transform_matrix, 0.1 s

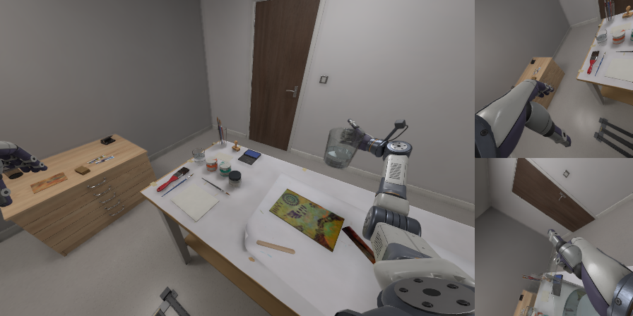R 601 -691 1255, 74 67 0, 66 -73 -17, 0, tips 64 96 80, 22 44 64, 5 46 59, -12 48 62, -30 53 81. L 560 350 1321, 0 0 -100, -100 0 0, 96, tips 15 12 123, 21 -106 124, 4 -106 125, -13 -107 122, -28 -104 102. Base. Head -20 36. Camera 135 -30 1585, 76 -28 -59, -34 -94 0
right matrix: 0.117 0.663 0.740 0.601 -0.123 -0.729 0.673 -0.691 0.986 -0.169 -0.004 1.255; gripper: 0.000; thumb: 0.064 0.096 0.080; index: 0.022 0.044 0.064; middle: 0.005 0.046 0.059; ring: -0.012 0.048 0.062; little: -0.030 0.053 0.081
left matrix: 0.000 -1.000 -0.002 0.560 -1.000 0.000 0.000 0.350 0.000 0.002 -1.000 1.321; gripper: 0.096; thumb: 0.015 0.012 0.123; index: 0.021 -0.106 0.124; middle: 0.004 -0.106 0.125; ring: -0.013 -0.107 0.122; little: -0.028 -0.104 0.102
base: 0.000 0.000 0.000
head: -0.351 0.624

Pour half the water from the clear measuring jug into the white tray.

right matrix: 0.127 0.661 0.739 0.599 -0.128 -0.728 0.673 -0.692 0.984 -0.180 -0.008 1.257; index: 0.023 0.046 0.062; middle: 0.005 0.046 0.058; ring: -0.012 0.049 0.062
left matrix: 0.000 -1.000 0.000 0.558 -1.000 0.000 0.000 0.350 0.000 0.000 -1.000 1.322
base: -0.050 -0.037 -0.027
